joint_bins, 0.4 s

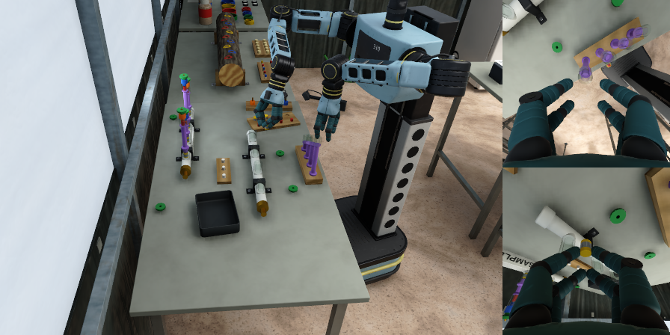R joints 94 33 -105 109 -110 59 139, 501 -33 122, 36 23 -90, -54 84 0, 12, tips 19 -15 131, 19 13 131, -19 7 129, -19 -7 129. L joints 131 55 -125 126 -72 77 -74, 384 200 204, 0 0 -100, -71 -71 0, 36, tips 19 26 131, 19 -26 131, -19 -26 131, -19 26 131. Torso joints 691. Base. Camera 1002 1162 904, -28 -74 -61, -94 34 2

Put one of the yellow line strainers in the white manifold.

121 73 137 58 132 142 150 0 128 128 128 128 131 129 128 131 128 128 125 128 128 128 128 128 128 128 128 84 128 128 128 128 128 128 128 128 128 128 128 128 128 128 128 128
